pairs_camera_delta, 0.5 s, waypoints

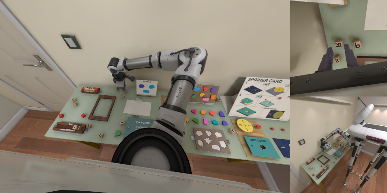R -156 -67 711, 0 42 91, 1 91 -42, 29. Base. Head 7 54. Camera 604, 0 -58 -81

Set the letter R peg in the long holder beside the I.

position x=+2 y=+19 z=+39 rotation rx=+0.2 ry=+0.2 rz=+0.0
